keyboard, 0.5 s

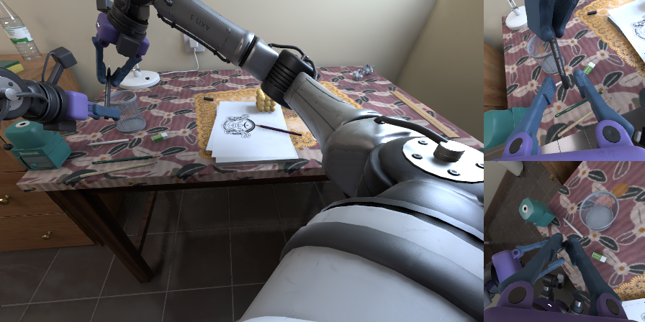R -302 185 488, -60 80 -4, 65 52 56, 8. L -311 242 429, 11 59 80, 99 -2 -12, 32. Camera 366, 0 67 74, 100 0 0

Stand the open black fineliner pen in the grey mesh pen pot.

R> a18 r23 w44 i14 l5 x8 L> a7 r40 s53
